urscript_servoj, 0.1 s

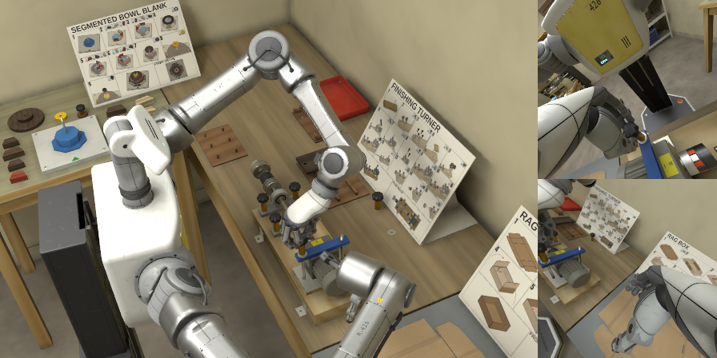R joints 55 91 -45 119 -80 62 -159, 477 -265 247, -22 12 -97, 89 43 -14, 89, tips 10 -2 134, 25 104 136, 6 104 135, -12 104 131. L joints 110 40 -110 103 -28 66 66, 408 -2 214, 0 -1 -100, 97 24 0, 24, tips 15 -30 133, 26 -71 135, 7 -69 135, -11 -43 69. Torso joints 711. Base. Camera 127 -1173 1492, 14 73 -66, 96 -26 -9
servoj([0.9586, 1.5799, -0.7895, 2.0693, -1.3899, 1.0776, -2.7695]) # right
rq_move(36) # right
set_thumb([0.010, -0.002, 0.134]) # right
set_index([0.025, 0.104, 0.136]) # right
set_middle([0.006, 0.104, 0.135]) # right
set_ring([-0.012, 0.104, 0.131]) # right
servoj([1.9124, 0.6986, -1.9255, 1.7944, -0.4921, 1.1566, 1.1574]) # left
rq_move(196) # left
set_thumb([0.015, -0.030, 0.133]) # left
set_index([0.026, -0.071, 0.135]) # left
set_middle([0.007, -0.069, 0.135]) # left
set_ring([-0.011, -0.043, 0.069]) # left
set_torso([0.711])
set_base([0.000, 0.000, 0.0000])

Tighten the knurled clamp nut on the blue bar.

servoj([0.9590, 1.5795, -0.7894, 2.0701, -1.3902, 1.0773, -2.7682]) # right
set_middle([0.006, 0.105, 0.135]) # right
set_ring([-0.012, 0.105, 0.131]) # right
servoj([1.9253, 0.5741, -1.8791, 1.6994, -0.6074, 1.4103, 0.8777]) # left
rq_move(235) # left
set_thumb([0.016, -0.046, 0.129]) # left
set_index([0.024, -0.062, 0.132]) # left
set_middle([0.006, -0.059, 0.131]) # left
set_ring([-0.011, -0.044, 0.066]) # left
set_base([0.000, 0.000, -0.0001])
